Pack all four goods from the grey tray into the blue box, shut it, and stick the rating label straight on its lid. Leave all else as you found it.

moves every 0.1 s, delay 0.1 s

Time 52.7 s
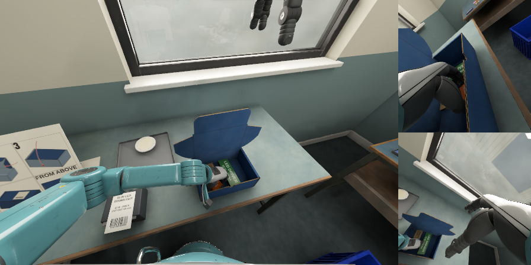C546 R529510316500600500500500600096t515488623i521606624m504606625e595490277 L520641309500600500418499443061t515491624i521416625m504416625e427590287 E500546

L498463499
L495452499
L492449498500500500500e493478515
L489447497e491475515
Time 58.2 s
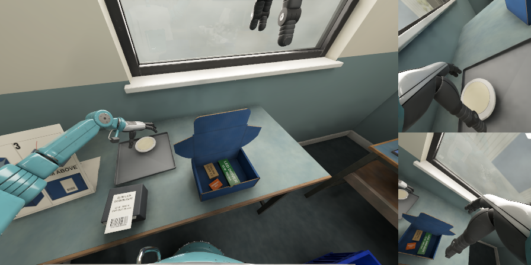C546 R529510317500600500500500600096t515488623i521606624m504606625e595490277 L430632365503600503429504429096t515525616i521381615m504379616e395577279 E500546

L500516500t500500499i500503503m500504504
L500516500t500498501i500504503m500504503
L501515501t500497502m500502501
L502512502t500497503
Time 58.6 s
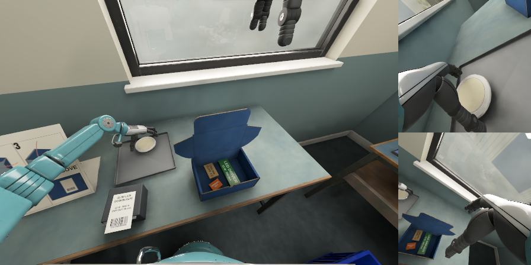C546 R529510317500600500500500600096t515488623i521606624m504606625e595490277 L430638365503600503429504429096t515525615i521384618m504383620e397579279 E500546

L504508503t500494503i500503501m500502500
L503504503t500489504i500509503m500505501
Lt500499500i501500500m500500501
Lt500498501i500502501m500500501
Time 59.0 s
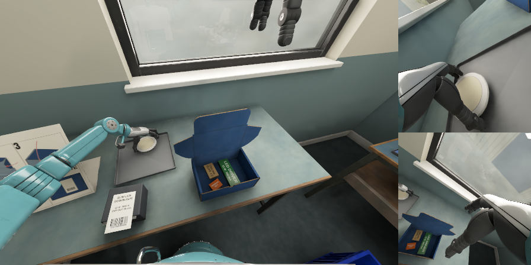C546 R529510317500600500500500600096t515488623i521606624m504606625e595490277 L431641366503600503429504429096t515517619i521390621m504387620e400581280 E500546

Lt500505498i500495498m500497499
L500500500t500503499m500499499
Lt500498502i500503502m500505503
Lt500497502i500504502m500504503
Li500505503m500504503
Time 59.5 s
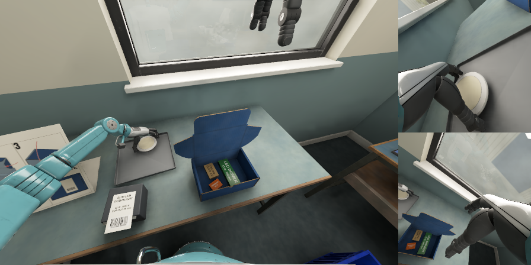C546 R529510317500600500500500600096t515488623i521606624m504606625e595490277 L431641366503600503429504429096t515521618i521386620m504386621e400581281 E500546

Lt500495503i500504503m500505503
Lm500505502
Li500505502m500506501
Lt500501499i500506502m500505501
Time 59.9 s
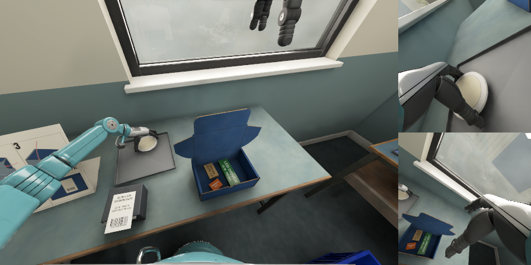C546 R529510317500600500500500600096t515488623i521606624m504606625e595490277 L431641366503600503429504429096t515516622i521392623m504392625e400581281 E500546

Li500501501m500504501
Li500499500m500506500
hold
Lm500499500
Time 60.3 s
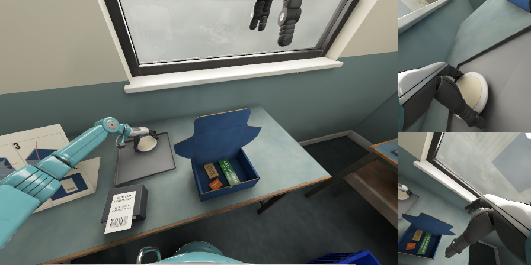C546 R529510317500600500500500600096t515488623i521606624m504606625e595490277 L431641366503600503429504429096t515517621i521393624m504398625e400581281 E500546

Lt500494502i500504501m500499500
hold
Lm500501500
Lt500497501
Lt500498500
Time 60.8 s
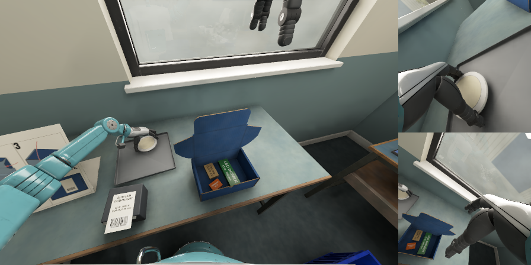C546 R529510317500600500500500600096t515488623i521606624m504606625e595490277 L431641366503600503429504429096t515514622i521394624m504398625e400581281 E500546

hold
Lt500499500i500502501m500501500
Lt500500501i500499500m500499500
Lt500501500i500499499
Lt500501499i500498499m500498500
Lt500502498i500498498m500497500
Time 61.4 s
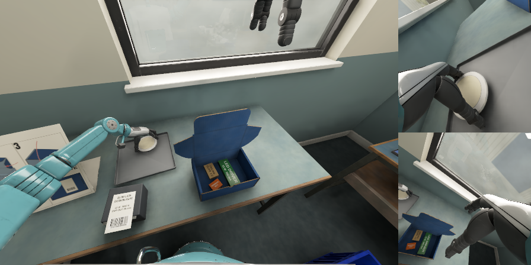C546 R529510317500600500500500600096t515488623i521606624m504606625e595490277 L431641366503600503429504429096t515518621i521393624m504397625e400581281 E500546

Li500494497m500497500
Lt500505496i500494495m500489495
Lt499507496i500488492
Lt499506495i500492494
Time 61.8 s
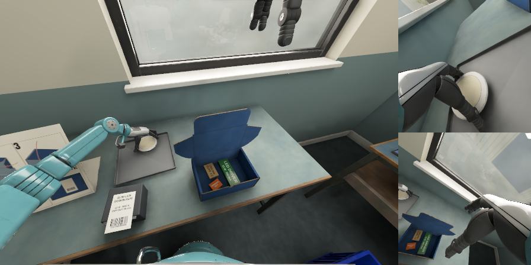C546 R529510317500600500500500600096t515488623i521606624m504606625e595490277 L431641366503600503429504429096t515522617i521390622m504390623e400581281 E500546

Lt501500500i500497498
Lt501497502
Li500502502
Lt501499500
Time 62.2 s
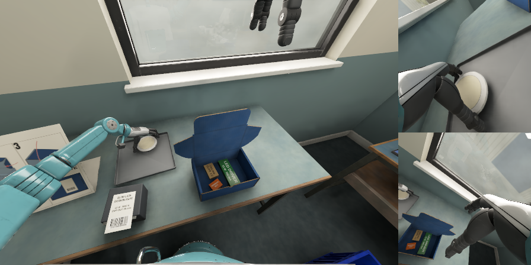C546 R529510317500600500500500600096t515488623i521606624m504606625e595490277 L431641366503600503429504429096t515523618i521385618m504385620e400581281 E500546

Lt501499500
L501500501
L502500502t499499500
L502500502t499500500
